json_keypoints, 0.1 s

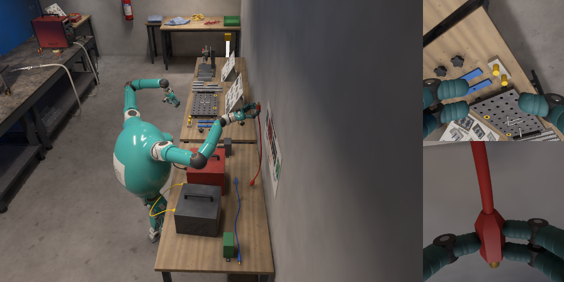R 518 -517 651, 83 -48 30, 49 87 2, 18, tips 0 -20 130, 12 15 132, -12 16 131. L 411 303 337, 33 10 -94, -27 96 1, 43, tips 0 31 130, 12 -29 131, -12 -29 131. Base. Camera -603 -1566 1565, 47 64 -60, 80 -60 -1
{"right": {"points": [418.9, -459.9, 614.8, 508.9, -533.4, 650.3, 527.5, -500.4, 651.3], "thumb": [0.0, -19.6, 130.3], "index": [11.5, 15.2, 131.7], "middle": [-11.5, 15.6, 131.0]}, "left": {"points": [371.7, 290.7, 449.8, 402.4, 333.0, 337.3, 419.2, 272.1, 336.6], "thumb": [0.0, 30.8, 129.6], "index": [11.5, -29.5, 130.5], "middle": [-11.5, -29.5, 130.8]}, "base": [0.0, 0.0, 0.000]}

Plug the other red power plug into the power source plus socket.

{"right": {"points": [424.3, -454.8, 618.8, 519.2, -520.0, 654.5, 530.0, -500.0, 655.1], "thumb": [0.0, 2.0, 113.8], "index": [11.5, -2.8, 120.6], "middle": [-11.5, -2.8, 121.4]}, "left": {"points": [371.5, 290.8, 449.8, 402.2, 333.2, 337.2, 419.0, 272.0, 336.7], "thumb": [0.0, 31.4, 129.4], "index": [11.5, -29.7, 130.1], "middle": [-11.5, -29.5, 131.1]}, "base": [0.0, 0.1, 0.000]}
